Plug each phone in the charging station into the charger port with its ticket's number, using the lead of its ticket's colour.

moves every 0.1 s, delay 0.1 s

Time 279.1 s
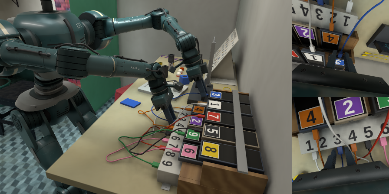C527 R527620430539591486468499405028e448548395 L557596444540591486533500594024e516534523

R499496500 L499494501
R499492500 L498487502500500500523e498490502
R498486500e499488498 L497477503501503502500e499491501
R496481500 L495469506502507505500e497488508
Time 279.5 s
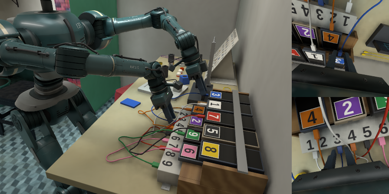C527 R526618430539591486468499405028e448547394 L556593444541590486533500594028e515532524

R492476498500501500500 L494467512503511508500
R488471496500502500500 L494467516504514509500
R484469493500503500500 L495470521505515509500
R480469490500503500500 L496472525505515509500
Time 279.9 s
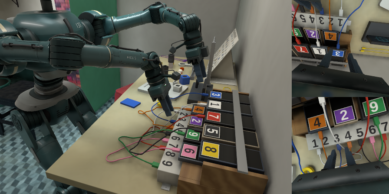C527 R523608429539591485466500406028e446540391 L554579449529595485547500588047e514527529

R476473487500504500500e485477481 L497477530506515509500
R473477484500504500500 L498480534507516509500
R470482482500503501500 L499485537508516508500
R469486480500503501500 L500488538508515507500e496495512
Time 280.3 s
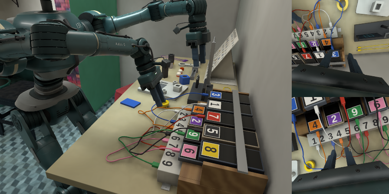C527 R514597425539591484462500408028e439530382 L552570459515598488564500577047e512525535

R469490479500503500500 L501492539508515507500
R468493478500504500500 L502494540509515507500
R468496478500504500500e474491478 L502497541509515506500
R468498478500503501500 L502499541509515505500
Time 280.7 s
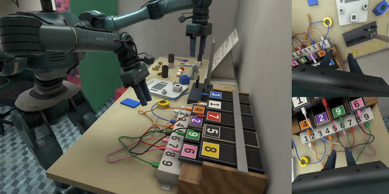C527 R498591415538591482457500410028e429526371 L553565479500600499582500557047e511525540

R467499478499503501500 L503500541510515505500
R468502477499504500500 L504501541510515504500
R468503477500504500500 L504502541511515504500e495496510
R468504477500503500500 L504503541512515504500e494493509
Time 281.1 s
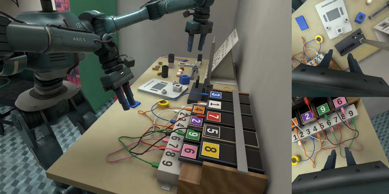C527 R484591405537590479452500412028e416524362 L554564497494599514593500537047e509526545

R468505477500503501500 L505504541511516503500e494497512
R470506478500503501500 L505505540510516502500e494501515
R472506479500503500500 L506505540510515501500
R475506482500503500500 L506505537510514500500
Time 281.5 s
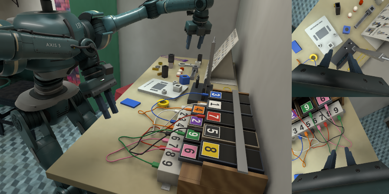C527 R470593396536591478448500414028e402526354 L556566515495595531599501514047e506524551

R480505485e477503494 L505505531509512500500
R486504489500502501500 L504504523507508500500
R493502494 L502502512504504500500
hold
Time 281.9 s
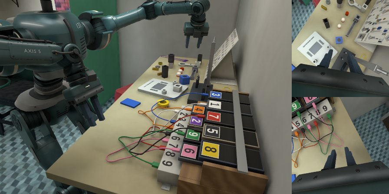C527 R461595389535591477445500416028e391528350 L559568528501590543600500497047e504527557

L500500500
hold
hold
B497504494
B493509483
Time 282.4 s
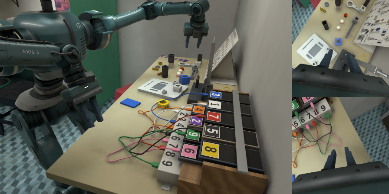C527 R461595389535591477445500416028e390528350 L559568529502590544600500496047e504527557

B489516471
R499500501 B485522461
B482528452
B480532444
